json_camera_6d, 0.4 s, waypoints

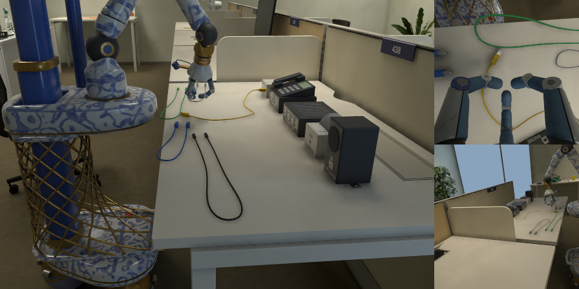R -80 -179 1431, -18 75 64, 55 -46 70, 17, tips 0 -16 133, 14 8 133, -14 8 133. Base. Camera 1195, 0 -93 -37
{"arm": {"position": [-0.080, -0.179, 1.431], "rotation": [-0.817, -0.475, 0.326, 0.547, -0.463, 0.697], "gripper": 0.017, "thumb": [0.000, -0.016, 0.133], "index": [0.014, 0.008, 0.133], "middle": [-0.014, 0.008, 0.133]}, "base": [0.000, 0.000, 0.000]}

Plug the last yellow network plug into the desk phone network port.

{"arm": {"position": [-0.100, -0.147, 1.432], "rotation": [-0.907, -0.363, 0.214, 0.379, -0.478, 0.793], "gripper": 0.017, "thumb": [0.000, -0.016, 0.133], "index": [0.014, 0.009, 0.133], "middle": [-0.014, 0.008, 0.133]}, "base": [0.000, 0.000, 0.000]}
